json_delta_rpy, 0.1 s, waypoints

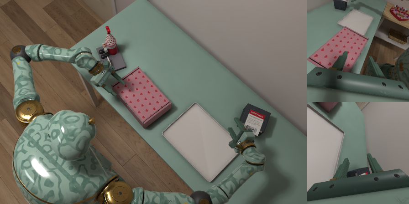R 681 -392 139, 52 75 -42, 52 12 85, 55. L 455 122 175, 14 -77 -62, -98 -18 1, 60. Base. Camera 117 -382 1439, 29 24 -93, 66 -75 1

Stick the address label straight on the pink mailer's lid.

{"right": {"position": {"x": 0.0, "y": -2.0, "z": -0.9}, "rotation": {"roll": 0.1, "pitch": 0.0, "yaw": 0.0}}, "left": {"position": {"x": 0.1, "y": -2.0, "z": 0.1}, "rotation": {"roll": 0.2, "pitch": 0.0, "yaw": 0.0}}, "base": {"forward": 2.9, "left": -42.4, "turn_left": 0.7}}
